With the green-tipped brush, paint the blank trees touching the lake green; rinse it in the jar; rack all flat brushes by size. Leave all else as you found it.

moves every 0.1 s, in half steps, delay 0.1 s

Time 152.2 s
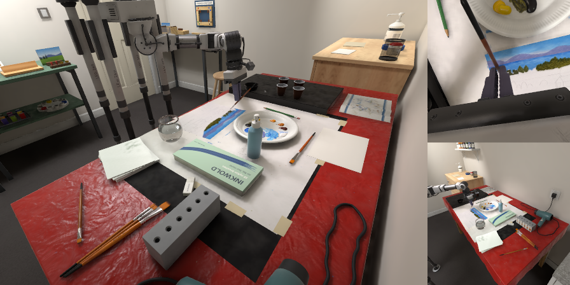C535 R520588461511599491443499418005e495542554

R490488509
R490486509
R500494500
R513510490
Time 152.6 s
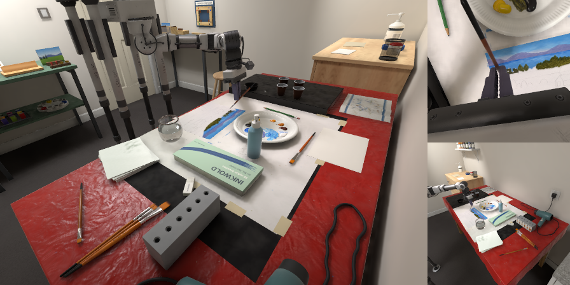C535 R519586462511599491443499418005e495542555

R517516486
R504504495
R489488507
R490486509
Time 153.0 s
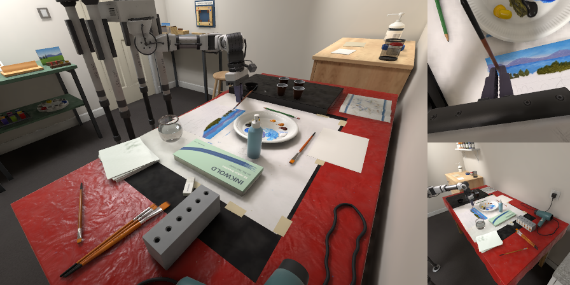C535 R520587461511599491443499418005e495542554

R500496503
R512510492
R517516486
R504504495
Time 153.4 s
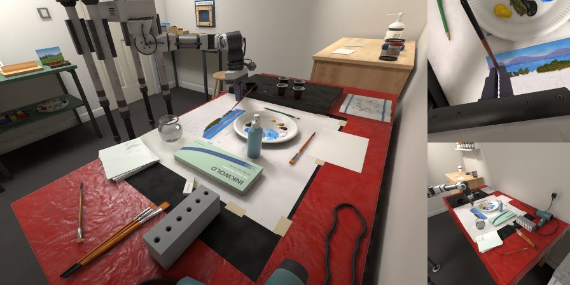C535 R521587460511599491443499418005e495541554

R491488508
R490486509
R500496500
R513510490
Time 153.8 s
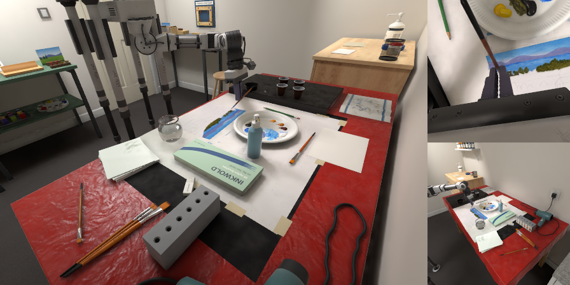C535 R520586461511599491443499418005e495541554

R517516488
R504504498
R487488510
R479484522
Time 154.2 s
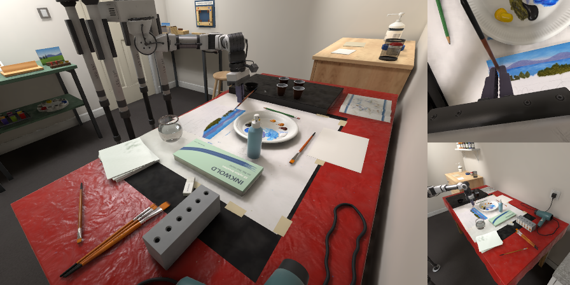C535 R522587460511599491443499418005e496541552

R482494524
R500510510
R511518493
R504506495
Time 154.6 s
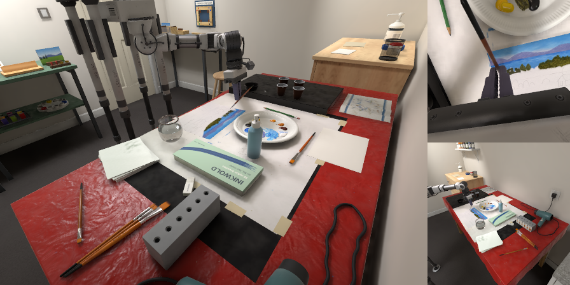C535 R520587463511599491443499418005e495541556

R490488509
R492478522
R504480527
R506488518e496502515
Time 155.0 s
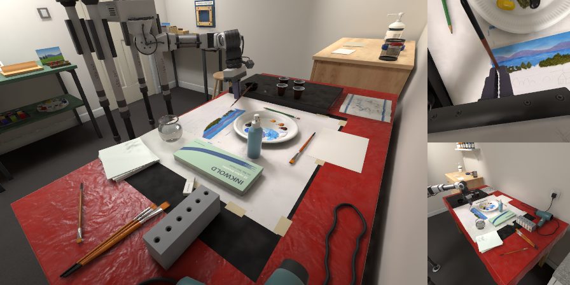C535 R520585466511599491443499418005e494540559

hold
R500500500
hold
hold
hold
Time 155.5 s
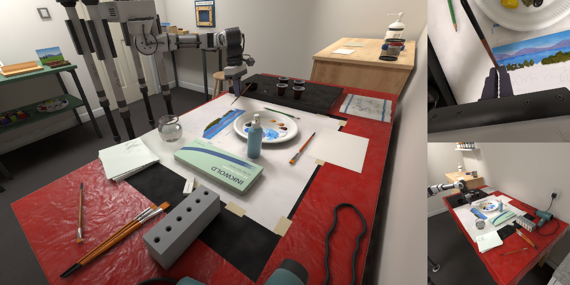C535 R520584466511599491443499418005e494541559

R496508489
R494516476
R502522473
R512520479
R504506495
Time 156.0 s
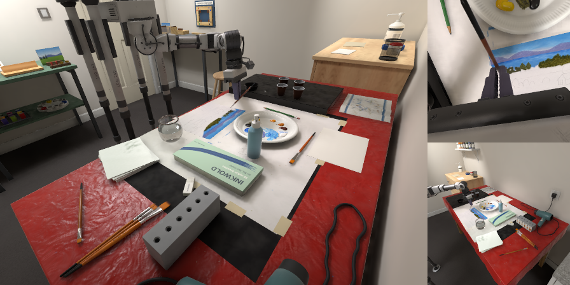C535 R520587463511599491443499418005e495542556

R488490508
R488484508
R499494502
R512510492
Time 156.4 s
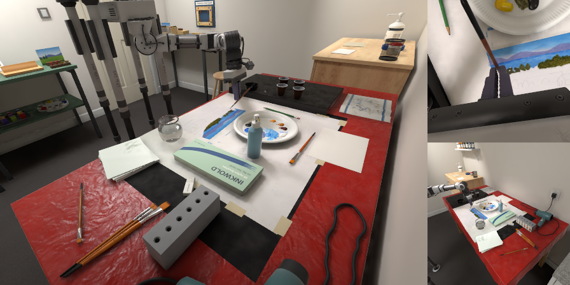C535 R519586463511599491443499418005e495541556

R517518488
R505504497
R489488507
R490484509
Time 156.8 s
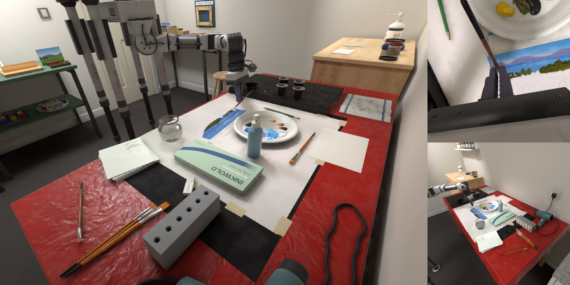C535 R521588462511599491443499418005e495542555

R499494502
R513510490
R517518486
R504506495
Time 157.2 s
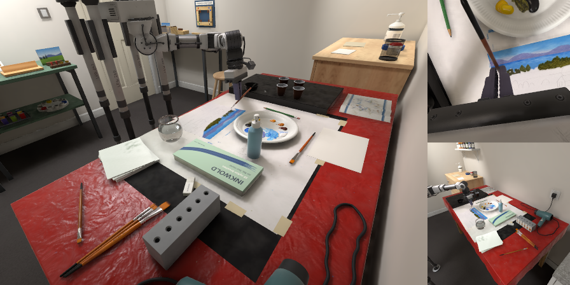C535 R521587462511599491443499418005e495541554

R490488509
R490484509
R499494502
R510510491
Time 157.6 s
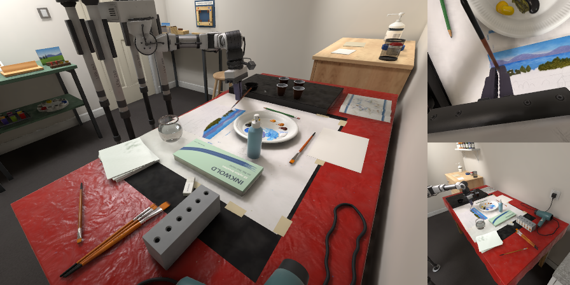C535 R520586462511599491443499418005e495541555

R516518487
R505506497
R490488509
R483484520
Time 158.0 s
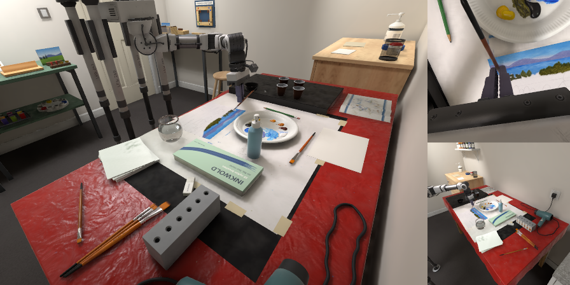C535 R522587461511599491443499418005e495541555

R489494519e495504519
R503510505e499510502
R514518493e501514493
R505504497
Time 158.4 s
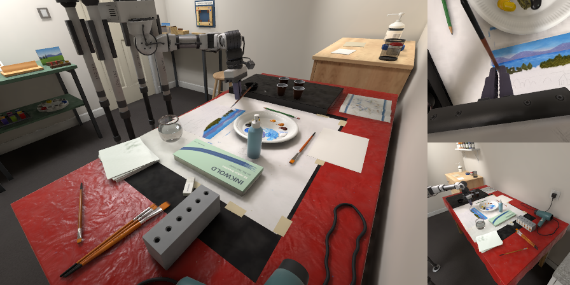C535 R520587464511599491443499418005e494542557

R491490508
R490486509
R500494500
R512508489
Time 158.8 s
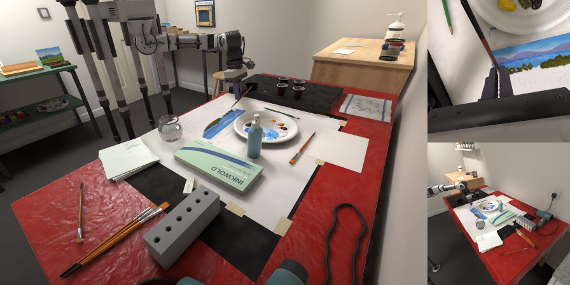C535 R520586464511599491443499418005e494542557

R517516486
R505506497
R490490509
R490486509
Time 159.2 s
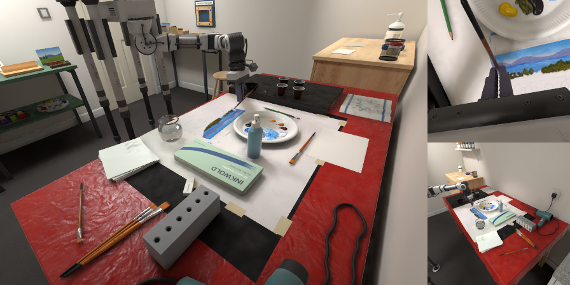C535 R522588463511599491443499418005e495542555

R500494500
R513510490
R516516487
R503504497
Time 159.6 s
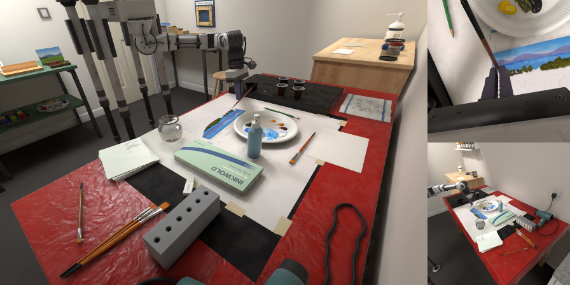C535 R522587463511599491443499418005e495541556

R488486511
R487478525
R494480532
R499488523
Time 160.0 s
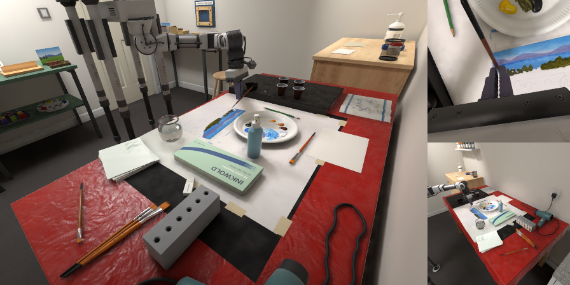C535 R521585464512599491443499418005e494541557

R501496508
hold
hold
R500502484
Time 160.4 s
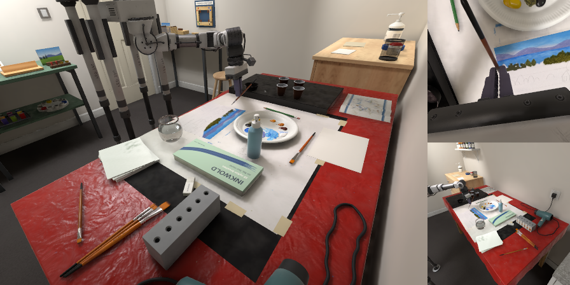C535 R521584467511599491443499418005e494540560

R501506470
R503510474
R506512487
R513516490
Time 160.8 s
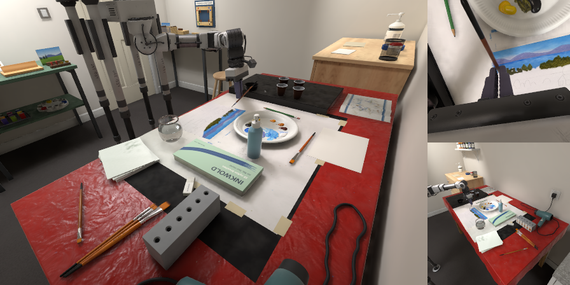C535 R521585463511599491443499418005e495540556

R516518487
R504506495
R488488508
R490484509
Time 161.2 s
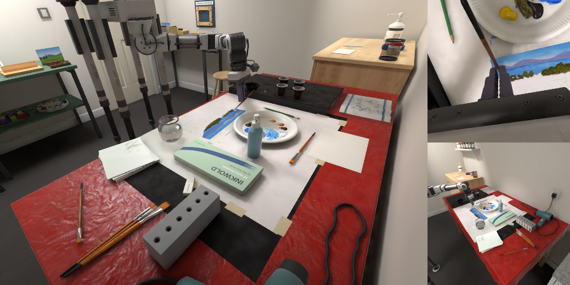C535 R523588461511599491442499418005e495541554

R499494502
R513510490
R519518487e503516484
R505506497
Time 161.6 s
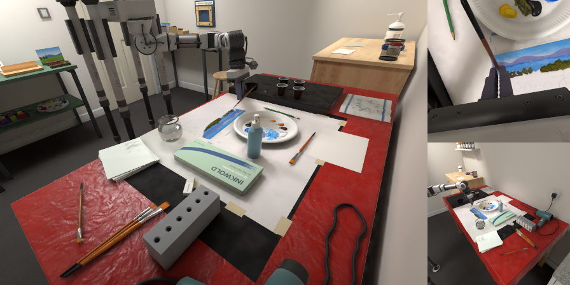C535 R523587462511599491443499418005e495542553

R488488508
R488484508
R500494500
R513510490
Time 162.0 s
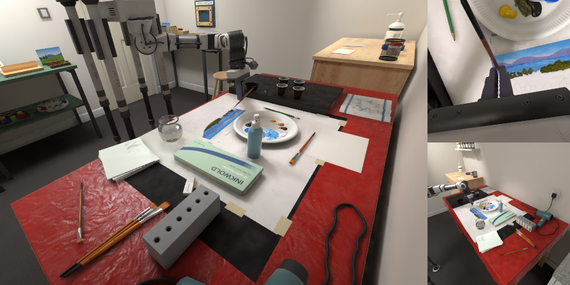C535 R522586462511599491443499418005e495541555

R517518488
R504506498
R487488510
R475484524
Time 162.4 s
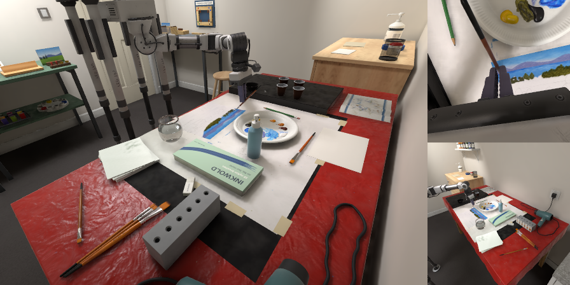C535 R525588461511599491443499418005e495542553

R479494529
R494510513
R511516496
R504506495
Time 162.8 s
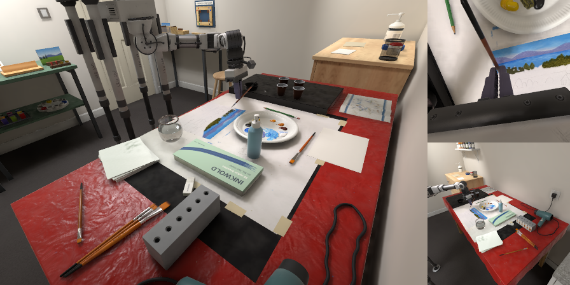C535 R521586465511599490443499418005e494542558

R489490507
R490486509
R500494500
R513510490
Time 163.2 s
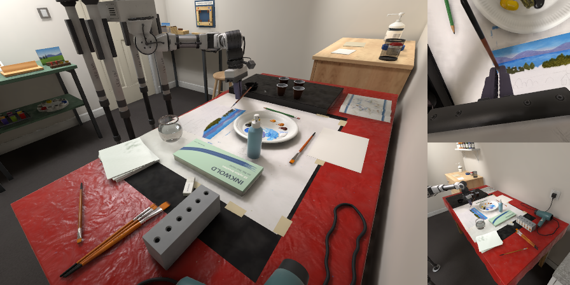C535 R521586465512599491443499418005e494541558

R516516487
R505504497
R491488508
R490486509
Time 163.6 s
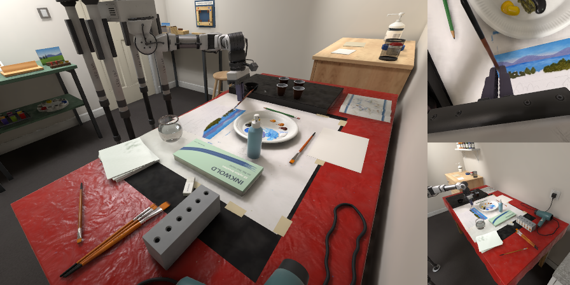C535 R523588464511599491442499418005e495542556

R499496502
R512510489
R517516486
R505504497
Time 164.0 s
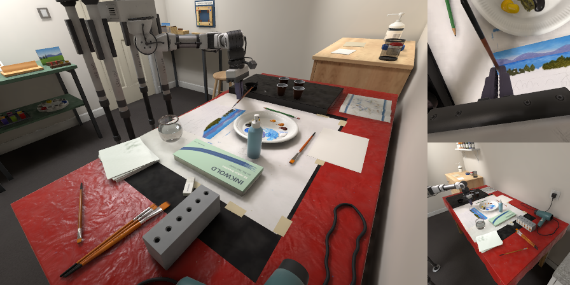C535 R523587464511599491442499418005e495541556

R490488509
hold
R499496502
R513510490
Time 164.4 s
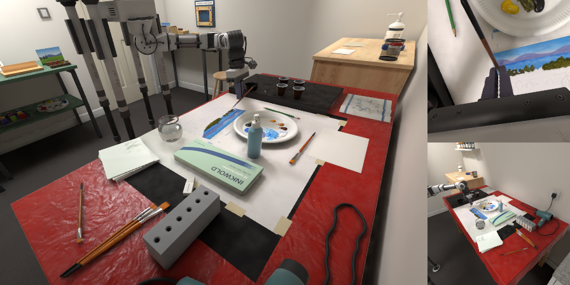C535 R522586465512599491443499418005e494541557

R517516486
R505504497
R488486511e498500509
R485476527e493496528
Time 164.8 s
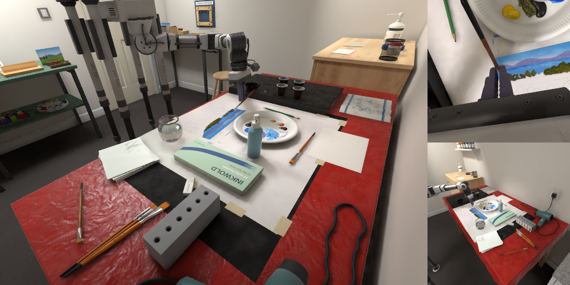C535 R524588463511599491443499418005e495541555

R489480535e491498529
R497486526
hold
hold
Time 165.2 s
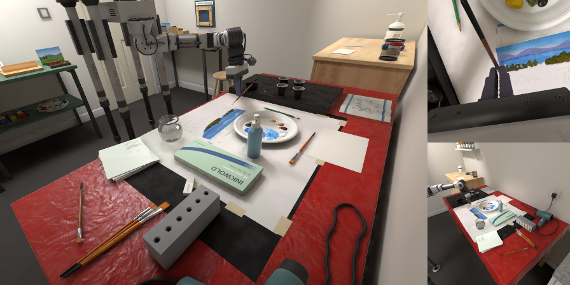C535 R522584469511599490443499418005e493541561

hold
R501504483
R504508467
R504512470
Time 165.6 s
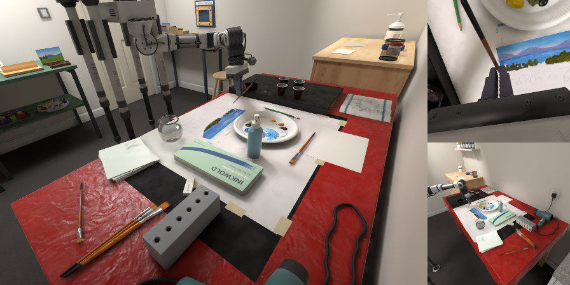C535 R522584468511599491443499418005e494541560

R507512485
R513516490
R517518488
R504506498
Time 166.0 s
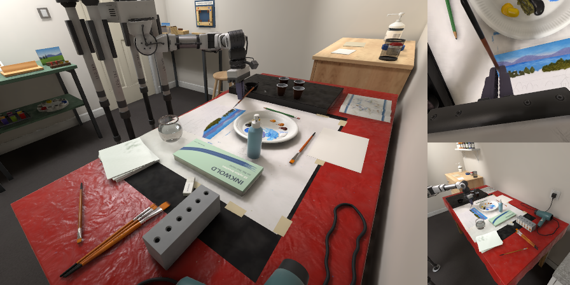C535 R523586463511599491443499418005e495541555

R490488509
hold
R498494499
R513510490
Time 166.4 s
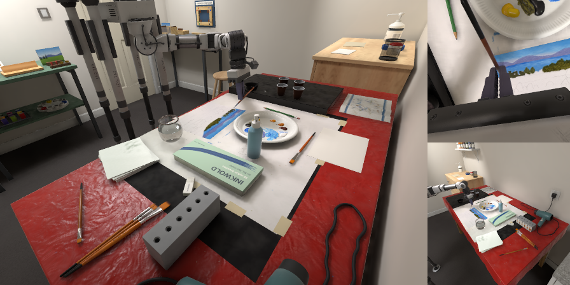C535 R523586464511599491443499418005e495541556

R519516487
R505506497
R488488508
R488484508
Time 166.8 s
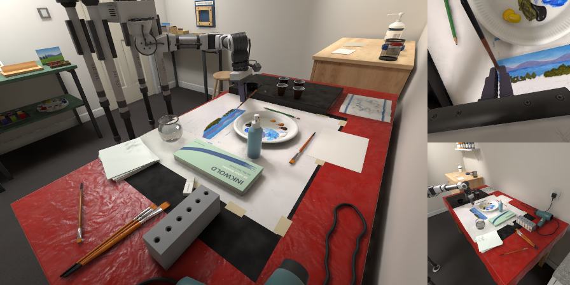C535 R525588462511599491443499418005e495542554

R500494500
R513512490
R519518487
R505506497
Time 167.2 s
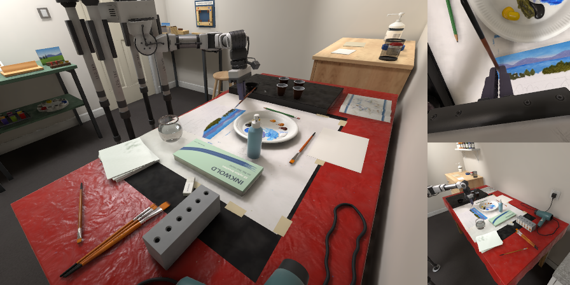C535 R525587462511599491443499418005e495541553

R487488510
R473484527
R472492531
R492508516
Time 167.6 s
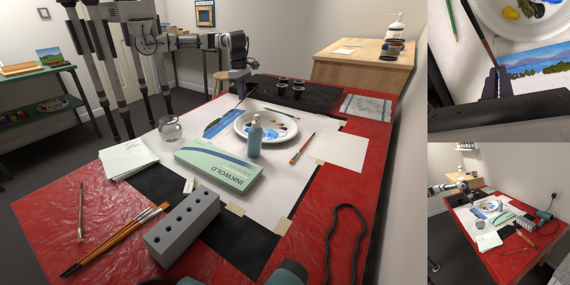C535 R523586464512599491443499418005e495541556

R508518496
R505508497e501512493
R489490507e498502506
R488484508
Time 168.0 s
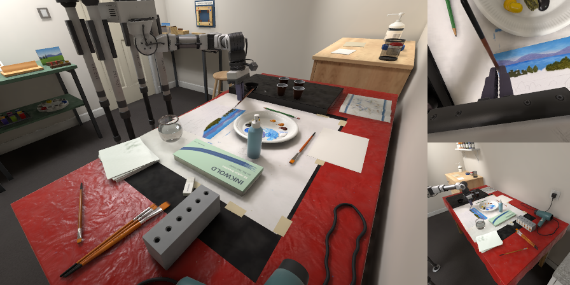C535 R523588465511599491443499418005e494542558

R500494500
R513510490
R519518487
R505506497
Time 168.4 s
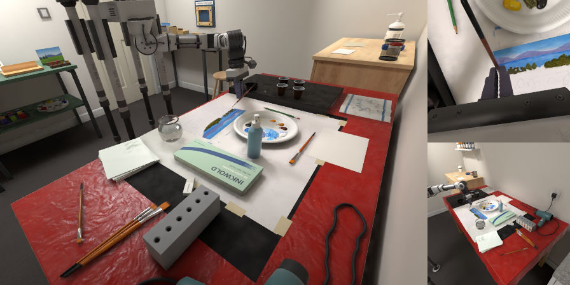C535 R522587466511599491443499418005e494542558

R489488507
R490484509
R500494500
R513510490
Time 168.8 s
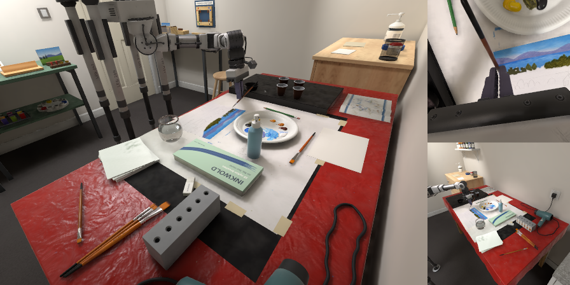C535 R522586466511599491443499418005e494541558

R516516487
R503504497
R490488509
R491486508
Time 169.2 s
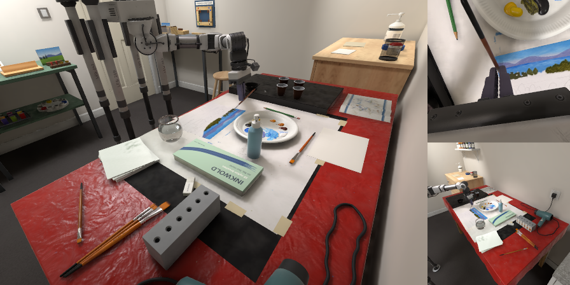C535 R523587465511599491443499418005e494541557

R500496500
R512510489
R517516488
R505504497
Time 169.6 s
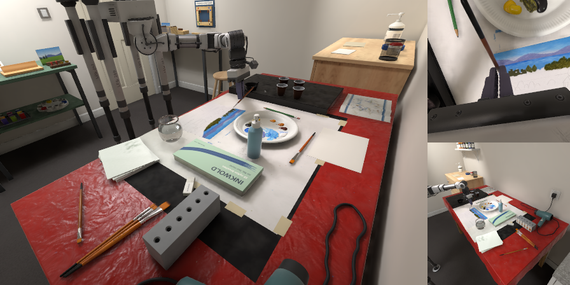C535 R524587464511599491443499418005e495541556

R488488511
R485478527
R491480536
R494488526
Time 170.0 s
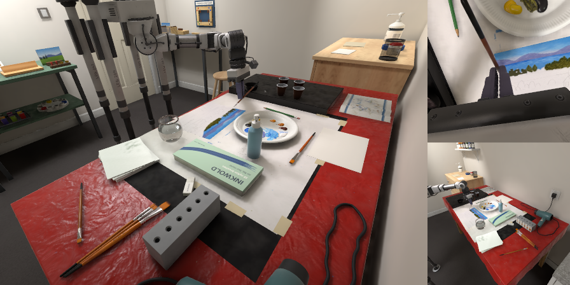C535 R523585467512599491443499418005e493540560

hold
R500500500
hold
hold
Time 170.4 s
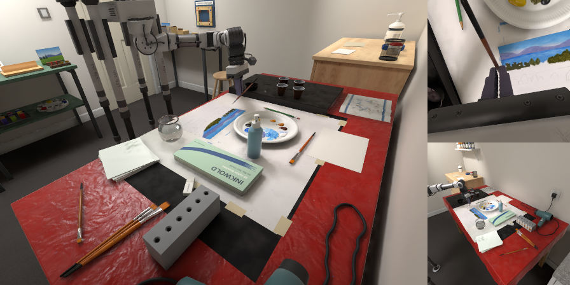C535 R522584470511599491443499418005e493540562

R498506493
R497514485
R505522481
R514522483e504518483
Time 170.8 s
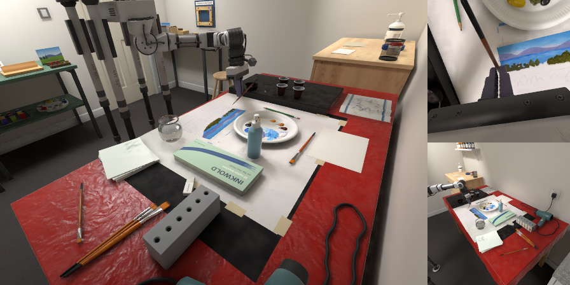C535 R522586468511599491443499418005e494541559

R505506497
R491488508
R490484509
R500494500
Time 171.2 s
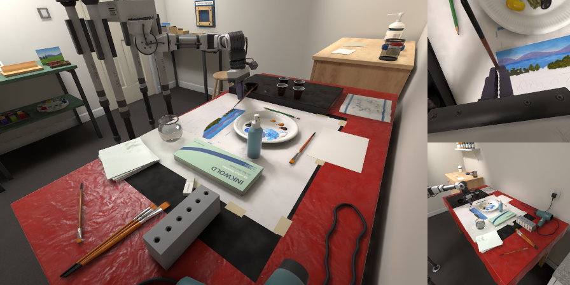C535 R523587467511599491443499418005e494542559

R513510490
R517516486
R505504497
R488488508
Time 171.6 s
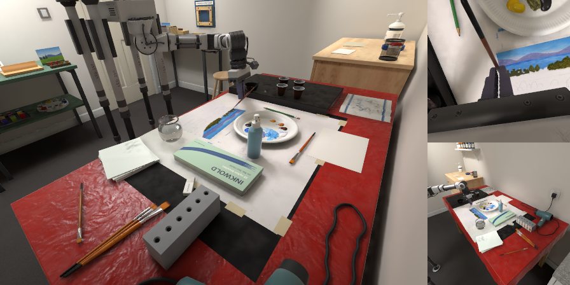C535 R524587466511599491443499418005e494542558

R490486509
R500496500
R513510490
R516516487
